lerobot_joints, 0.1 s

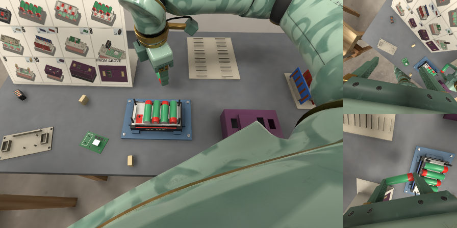R joints 85 39 -80 118 -147 126 128, 424 -160 112, 9 -9 -99, -99 9 -10, 69. L joints 125 33 -97 86 157 -124 97, 492 173 318, 0 0 -100, 0 -100 0, 110. Torso joints 355. Base. Head -29 62. Camera 116 -31 473, 41 -23 -88, -48 -88 0
{"right_j1.pos": 84.5, "right_j2.pos": 38.6, "right_j3.pos": -79.8, "right_j4.pos": 117.6, "right_j5.pos": -147.2, "right_j6.pos": 125.8, "right_j7.pos": 127.8, "right_grip.pos": 63, "left_j1.pos": 124.8, "left_j2.pos": 32.7, "left_j3.pos": -97.4, "left_j4.pos": 86.1, "left_j5.pos": 157.1, "left_j6.pos": -124.4, "left_j7.pos": 97.4, "left_grip.pos": 100, "t1.pos": 355.5, "forward.pos": 0.0, "left.pos": 0.0, "turn_left.pos": 0.0, "pan.pos": -28.7, "tilt.pos": 62.0}

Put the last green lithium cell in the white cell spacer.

{"right_j1.pos": 83.9, "right_j2.pos": 29.9, "right_j3.pos": -78.1, "right_j4.pos": 120.1, "right_j5.pos": -147.7, "right_j6.pos": 130.5, "right_j7.pos": 151.4, "right_grip.pos": 54, "left_j1.pos": 125.0, "left_j2.pos": 32.6, "left_j3.pos": -97.4, "left_j4.pos": 86.1, "left_j5.pos": 157.2, "left_j6.pos": -124.4, "left_j7.pos": 97.5, "left_grip.pos": 100, "t1.pos": 354.6, "forward.pos": 0.0, "left.pos": 0.0, "turn_left.pos": 0.0, "pan.pos": -28.7, "tilt.pos": 62.0}
